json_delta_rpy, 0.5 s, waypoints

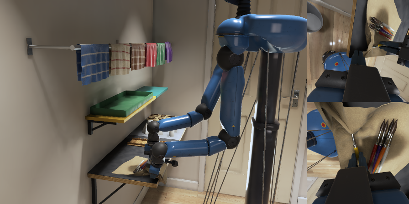R 451 58 780, 0 2 -100, 98 19 0, 10. L 412 202 799, 25 -49 -83, -2 -86 50, 2. Base. Camera 106 1441 1468, 24 -95 -22, -97 -25 2

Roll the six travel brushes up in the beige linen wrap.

{"right": {"position": {"x": 1.0, "y": -0.1, "z": -0.3}, "rotation": {"roll": 0.2, "pitch": 0.1, "yaw": -0.5}, "grip": 0.00}, "left": {"position": {"x": -0.2, "y": 3.1, "z": -1.4}, "rotation": {"roll": 0.7, "pitch": 0.1, "yaw": 0.3}, "grip": 0.00}, "base": {"forward": 0.0, "left": -0.1, "turn_left": 0.0}}
